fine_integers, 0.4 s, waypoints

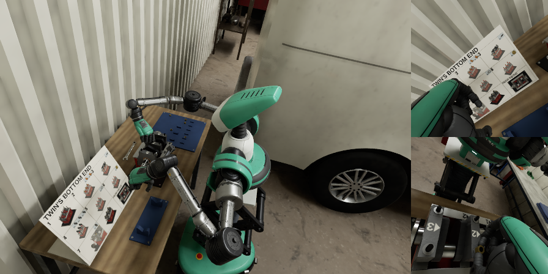R 515 -33 177, 1 -1 -100, -90 44 -1, 2, tips 17 34 107, 18 59 109, 7 43 74, -10 40 66, -22 40 59. L 381 340 282, 0 1 -100, -100 1 0, 22, tips 15 -21 124, 15 -73 125, 6 -43 74, -10 -40 66, -21 -39 60. Base. Camera 96 935 1112, 9 -77 -63, -96 -23 14
51461,-3266,17750,-16582,26681,-155,213,1737,3393,10692,1847,5904,10865,657,4307,7373,-983,4005,6591,-2151,3954,5910,38067,33951,28188,-22065,22336,138,2219,1535,-2074,12378,1530,-7250,12516,623,-4337,7407,-999,-3982,6602,-2127,-3882,5985,0,0,0

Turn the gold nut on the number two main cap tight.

51552,-3337,17764,-9147,30095,-173,0,1956,4918,9753,2130,4389,9871,657,4307,7073,-983,4005,6291,-2101,3954,5659,38049,33961,28193,-22064,22335,134,2224,1546,-2071,12380,1516,-7291,12514,599,-4358,7343,-1005,-3972,6596,-2101,-3879,5987,-13,5,1
